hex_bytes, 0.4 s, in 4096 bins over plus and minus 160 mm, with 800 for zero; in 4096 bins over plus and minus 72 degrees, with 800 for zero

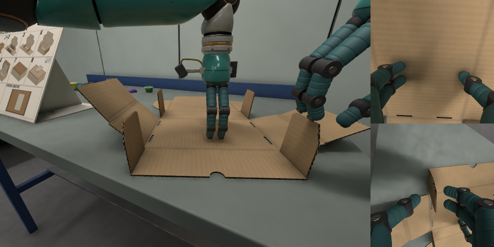R 185 57 186, -25 96 15, -97 -25 1, 34, tips 0 -26 145, 12 25 146, -12 25 146. L 64 133 333, 2 100 -1, 4 1 100, 80, tips 0 49 145, 12 -48 147, -12 -48 147. Base. Head 4 22. Camera 152, 0 38 93, 100 0 0

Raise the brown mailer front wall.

8018039DE800800800C4780082F8058007D88018007D8801800800800800800800650800800800800800800800800800800800800800800
